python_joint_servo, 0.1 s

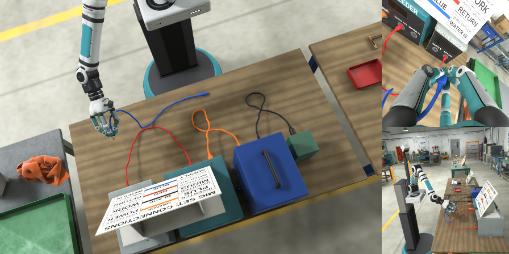R joints 48 32 105 94 39 -18, 626 -385 290, 84 1 -54, -16 -95 -26, 11, tips 0 -11 146, 8 -2 144, 6 10 145, -9 15 146, -18 -7 145. Torso joints 771. Base. Camera 1150 -77 1490, -34 1 -94, 30 95 -10
arm.servo_j([0.830, 0.560, 1.832, 1.635, 0.679, -0.309])
arm.gripper.move(0.011)
arm.move_thumb(0.000, -0.011, 0.146)
arm.move_index(0.008, -0.002, 0.144)
arm.move_middle(0.006, 0.010, 0.145)
arm.move_ring(-0.009, 0.015, 0.146)
arm.move_little(-0.018, -0.007, 0.145)
torso.move(0.771)
base.move(0.000, 0.000, 0.000)

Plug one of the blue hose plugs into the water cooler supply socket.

arm.servo_j([0.782, 0.676, 1.795, 1.809, 0.673, -0.475])
arm.gripper.move(0.000)
arm.move_thumb(0.000, 0.003, 0.138)
arm.move_index(-0.008, 0.002, 0.133)
arm.move_middle(-0.005, -0.006, 0.133)
arm.move_ring(0.001, -0.002, 0.134)
arm.move_little(-0.001, 0.000, 0.134)
